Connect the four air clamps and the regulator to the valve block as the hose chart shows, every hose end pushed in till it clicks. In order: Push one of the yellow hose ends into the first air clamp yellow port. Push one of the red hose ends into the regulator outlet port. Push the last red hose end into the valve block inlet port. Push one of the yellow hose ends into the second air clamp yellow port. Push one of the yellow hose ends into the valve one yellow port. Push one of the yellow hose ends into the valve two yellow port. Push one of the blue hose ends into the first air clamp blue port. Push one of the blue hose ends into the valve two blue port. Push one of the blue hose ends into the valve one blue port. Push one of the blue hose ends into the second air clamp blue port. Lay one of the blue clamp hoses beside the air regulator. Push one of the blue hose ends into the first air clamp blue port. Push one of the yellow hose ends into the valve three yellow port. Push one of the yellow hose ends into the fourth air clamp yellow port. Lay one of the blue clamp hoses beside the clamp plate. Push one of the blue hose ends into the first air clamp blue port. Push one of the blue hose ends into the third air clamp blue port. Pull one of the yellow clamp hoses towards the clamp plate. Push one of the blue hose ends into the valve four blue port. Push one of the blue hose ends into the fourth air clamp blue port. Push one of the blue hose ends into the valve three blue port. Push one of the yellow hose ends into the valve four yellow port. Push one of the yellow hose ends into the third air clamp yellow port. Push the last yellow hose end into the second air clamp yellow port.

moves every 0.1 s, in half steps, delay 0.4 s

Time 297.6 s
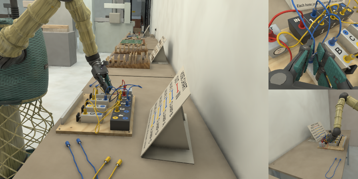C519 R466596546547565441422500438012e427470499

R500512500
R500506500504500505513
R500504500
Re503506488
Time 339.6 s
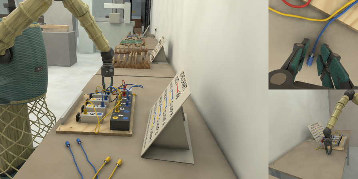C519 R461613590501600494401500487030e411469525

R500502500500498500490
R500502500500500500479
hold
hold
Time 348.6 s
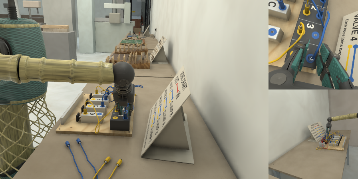C519 R496592466503583556600500494030e374537419

R477454434487532502500
R461460460481550505500
R451468480479562508500
R452474490480564509500e421454475
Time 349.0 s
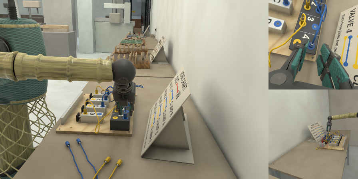C519 R496587454504583556600500493030e374534419

R455482489482566510500e433460483
R458488488485566509500e443462489
R462490489488566512500e458462496
R464492490490566513500e468464499
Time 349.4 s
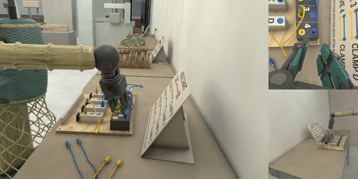C519 R488578443519590539589501455030e355524412

R465496488493568512500e476468502
R466498486494568513500e484470504
R466500486496568514500e490472505
R466500486499566513500e491474506
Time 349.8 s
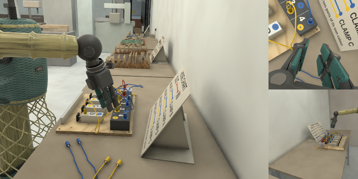C519 R480576441526594521562500421030e346518410

R464500485501566514500e490476505
R463502484502568513500e492480505
R460508485502568513500e492486502
R458514484504568512500e488492500
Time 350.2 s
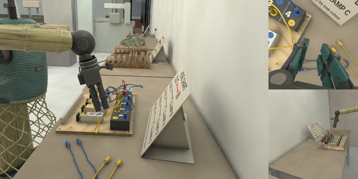C519 R472575438524597504516500401030e342511411

R454524483505566510500e483498497
R448538482505566510500e476506493
R447554484505558508524e472518488
R452568487502542504500e472526485
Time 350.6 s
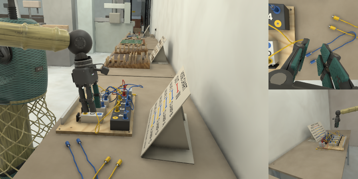C519 R464576434514599495466500406030e339507411

R459574491502530501500e472530485
R463574491502522501500e475528487
R468562495500516500500e485526491
R479544496500512500500
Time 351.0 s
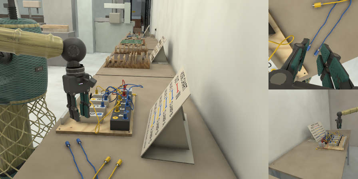C519 R453584430505600495426500432031e334509410

R488522500
R495508501500502500500
R499500502
hold
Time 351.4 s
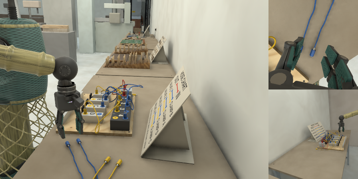C519 R445600428504600495415500447054e329515407

hold
hold
hold
R501498503
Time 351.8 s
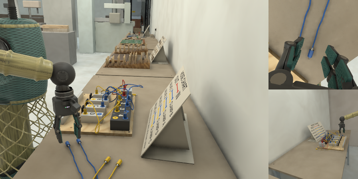C519 R444603428503600495414500449054e328516406

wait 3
R500510500500500500476
R500524500
R501536498
R501540498
R500534500
R500524500e504512498
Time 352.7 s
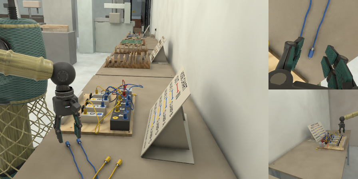C519 R444605428503600495414500449038e328516406

R499516502e504512498
R499512502
hold
hold
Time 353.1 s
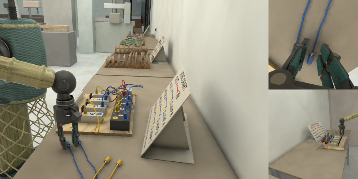C519 R444612428503600495414500449030e330518406

R502500501500500500477
hold
hold
hold
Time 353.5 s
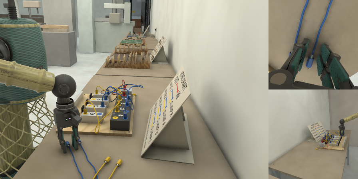C519 R444614428503600495414500449030e330519406

hold
hold
R499484502
R497468505495504497500
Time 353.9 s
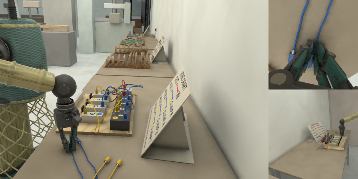C519 R444615428503600495414500449013e331519406

R490450520477512488500
R481446535458522481500e484464507
R474468550444526477500e512466512
R473500556444526477500e547466519
R478518559457520483500
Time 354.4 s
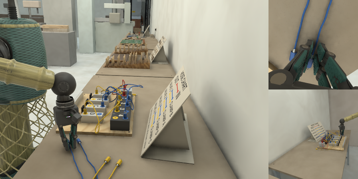C519 R444611428504600494413501450013e329518406

R481522558473512491500
R482512552486506496500
R486496543
R490486536502500501500
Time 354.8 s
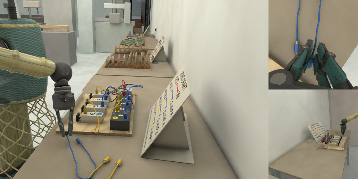C519 R439605437515589458406500466013e331511408

R491484537
R495484532
R497484520e495502497
R499478509e489498498
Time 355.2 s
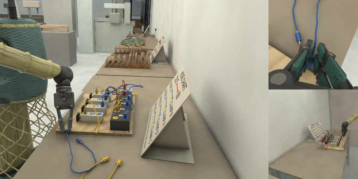C519 R435607448517581444404500472014e342506413

R500464507e480488497
R510432511503498499500e479474504
R517406510502498501500e483458513
R525390513501498503500e489450519
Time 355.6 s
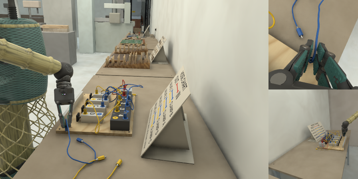C519 R434604452516582445404500471012e343505413

R534388521499496502500e502450524
R553402537497494501500e530448532
R570424554500492500500e558450543
R587456569500492500500e584458551
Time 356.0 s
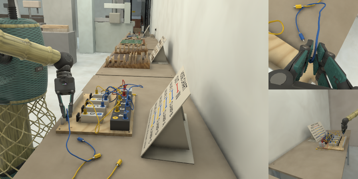C519 R436591454517583447405500470012e339500414

R592484575500492500500e598472555
R583516567498490499500e593490547
R566538552499492497500e579506536
R540556527e553520516
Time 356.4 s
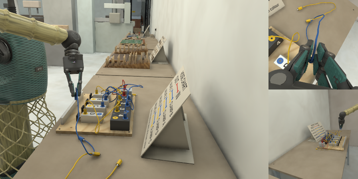C519 R446570461519583448406500466012e344489421

R518564509501496498500e534528502
R505564496e519530493
R500558493
R500544493
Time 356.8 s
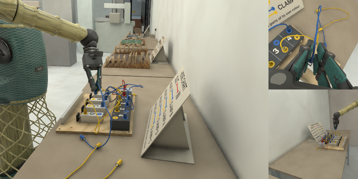C519 R464572475521583448408499461012e364485432

R499526497
R498512499
R498504499
hold
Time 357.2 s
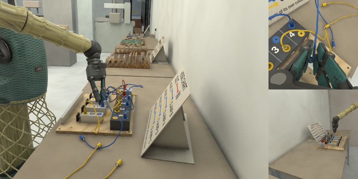C519 R466585476522583449409500460012e370491432

hold
hold
R497508501508500502500
R497518501515500507500
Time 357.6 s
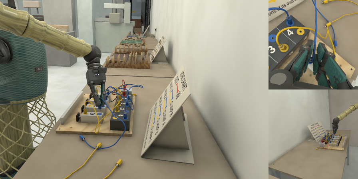C519 R466589475523583449409500459012e371492432

R499520497513500506500
R501518498508500502500
R501514503e501516494
R500512504502500501500
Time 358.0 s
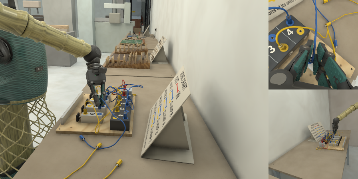C519 R466590475522584451409500459012e371493431

R500516500503500502500
R501522498505500503500
R501526498505500503500
R500528500
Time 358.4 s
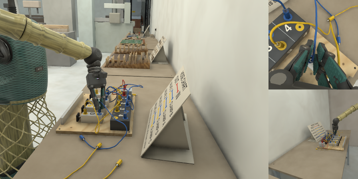C519 R466594475520588456409500460012e370496429

R500520504495500497500
R499516509487500494500
R500510504492500498500
R501504503502500501500
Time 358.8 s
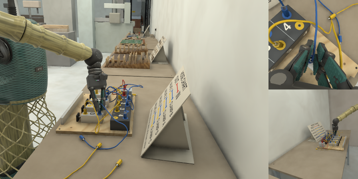C519 R466596474518589458408500460012e370498428

R502500501506500501500
R502496501506500501500e494508491
hold
hold
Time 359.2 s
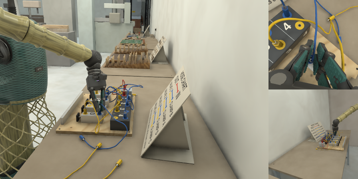C519 R466596475520586453408500460012e372496430

R499496502
hold
R501496503500500500513
hold
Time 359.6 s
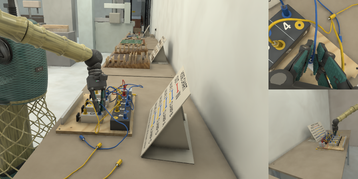C519 R466596475519588456408499460012e371498429

hold
hold
R497498501500500500505
R496488507
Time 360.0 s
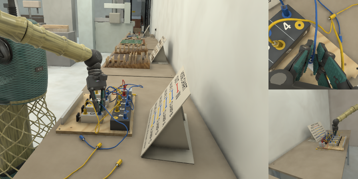C519 R466596475519588456408500460013e371498429

R492474516
R489448526502500501500e486476503
R485424524505498503500e470472496
R490402489515494507500e443478479
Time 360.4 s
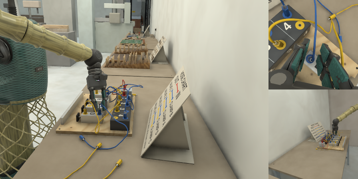C519 R466595475519588456408500460030e371497429

R498396450523490512500e422494462
R504404413528486515500e418514454
R509424393530484516500e430526457
R513450379526482516500e446534462
